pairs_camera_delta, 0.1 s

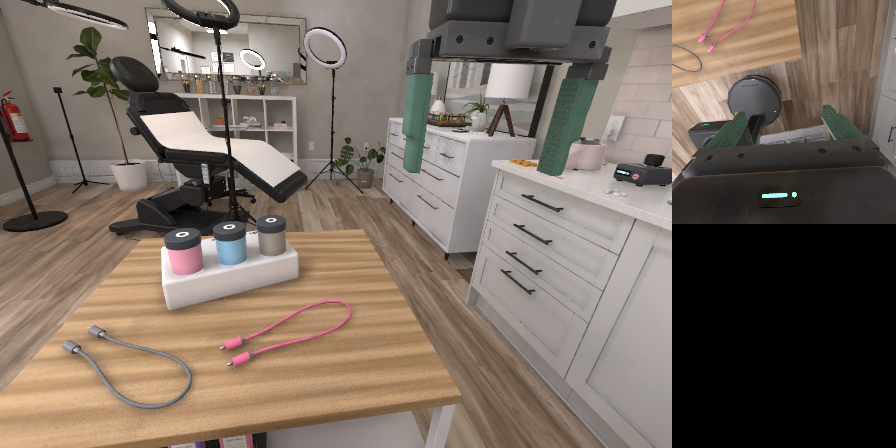R 125 -56 261, -3 92 40, 100 1 5, 110. Base. Camera 1215, 3 -92 -40

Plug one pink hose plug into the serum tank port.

position x=+0 y=+0 z=+0 | base forward=+5 left=+35 turn_left=-2.2
